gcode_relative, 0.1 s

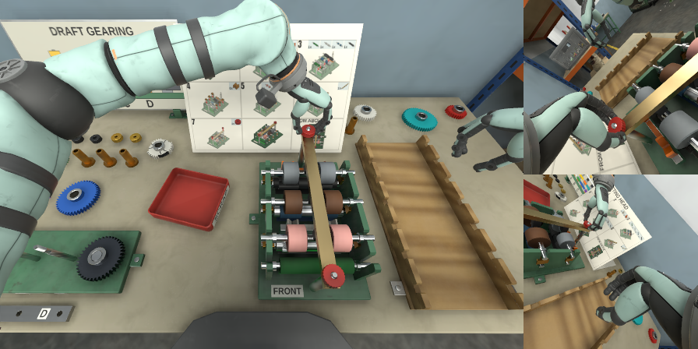R 413 -343 192, 0 0 -100, 91 42 0, 21, tips 13 22 104, 18 56 105, 3 56 105. L 524 -98 150, 0 0 -100, -7 100 0, 22, tips 14 -22 104, 17 -57 106, 4 -56 105. Base. Head 0 42. Camera 197 -2 461, 56 0 -83, 0 -100 0

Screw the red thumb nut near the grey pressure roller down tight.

T1 G91 G1 X0.4 Y-0.1 Z-0.2 A0.0 B0.0 C0.0 S21.6
T2 G91 G1 X0.0 Y0.0 Z0.0 A-0.2 B0.0 C-5.6 S6.3
T2 M100 (index) -0.1 1.1 -0.4
T2 M100 (middle) -0.1 1.1 0.0
